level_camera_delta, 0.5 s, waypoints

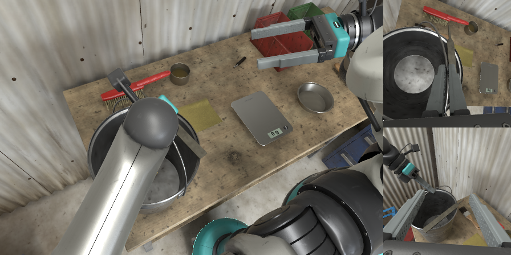R 165 330 376, -94 33 -1, 4 12 99, 80. L -28 474 305, -3 81 58, 68 -41 61, 5. Camera 1758, 9 86 51, 99 -11 0

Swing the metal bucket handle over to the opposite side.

R500500500500500500500 L455501458505496508515
